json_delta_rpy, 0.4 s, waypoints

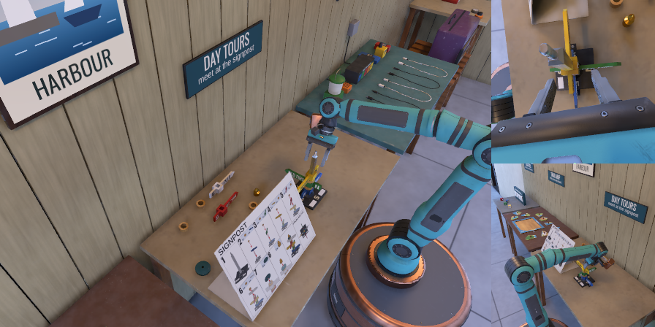R 497 134 173, -6 46 -89, 99 14 0, 59. Base. Camera 77 1174 1203, 43 -58 -70, -79 -61 2

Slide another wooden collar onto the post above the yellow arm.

{"arm": {"position": {"x": 51.9, "y": 14.5, "z": -10.0}, "rotation": {"roll": -10.3, "pitch": -1.1, "yaw": 24.0}}}
